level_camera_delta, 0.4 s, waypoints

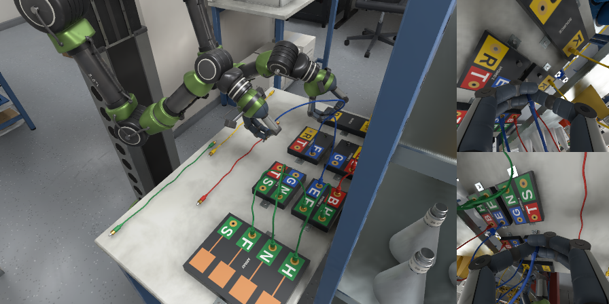R 69 541 628, 37 93 -1, -62 26 74, 0, tips 0 -5 128, 12 1 128, -12 13 131. L 273 580 746, 37 89 -26, 92 -39 -1, 0, tips 0 6 128, 12 -2 129, -12 -13 131. Base. Camera 689, -5 69 73, 100 7 0

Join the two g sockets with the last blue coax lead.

R551543480516516473500t500513491i500491493m500479484 L514525438466475500500t500496499i500502497m500513491 B500500500
